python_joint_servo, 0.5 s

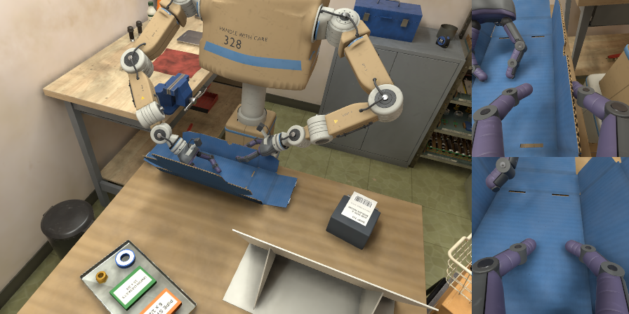R joints 53 22 -89 67 -31 22 125, 384 -7 16, -3 83 -56, 100 4 0, 36, tips 0 -26 146, 0 27 147. L joints 62 44 -109 108 -14 4 137, 282 58 62, -1 -81 -59, -100 1 0, 44, tips 0 30 146, 0 -30 147. Torso joints 652. Base. Camera 1158 334 887, -69 -24 -68, -36 93 4
right.servo_j([0.931, 0.386, -1.561, 1.163, -0.536, 0.382, 2.181])
right.gripper.move(0.036)
right.move_thumb(0.000, -0.026, 0.146)
right.move_index(0.000, 0.027, 0.147)
left.servo_j([1.086, 0.763, -1.903, 1.893, -0.249, 0.062, 2.398])
left.gripper.move(0.044)
left.move_thumb(0.000, 0.030, 0.146)
left.move_index(0.000, -0.030, 0.147)
torso.move(0.652)
base.move(0.000, 0.000, 0.000)

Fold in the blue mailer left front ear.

right.servo_j([0.922, 0.380, -1.568, 1.154, -0.531, 0.368, 2.174])
right.move_index(0.000, 0.026, 0.147)
left.servo_j([1.068, 0.870, -1.932, 1.945, -0.272, 0.048, 2.328])
left.gripper.move(0.034)
left.move_thumb(0.000, 0.029, 0.146)
left.move_index(0.000, -0.021, 0.147)
